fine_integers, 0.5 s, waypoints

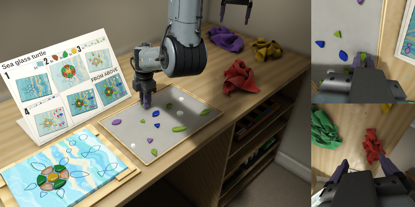R 130 -320 255, 0 0 -100, -94 -34 0, 94. L 254 143 25, 0 0 -100, 92 -39 0, 18. Base. Camera -329 829 708, 49 -63 -61, -79 -61 -1
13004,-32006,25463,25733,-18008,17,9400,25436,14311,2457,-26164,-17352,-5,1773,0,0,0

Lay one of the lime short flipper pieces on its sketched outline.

12994,-31997,25462,25733,-18007,13,9400,24537,20069,7388,-28296,-13658,-44,741,8,-8,3
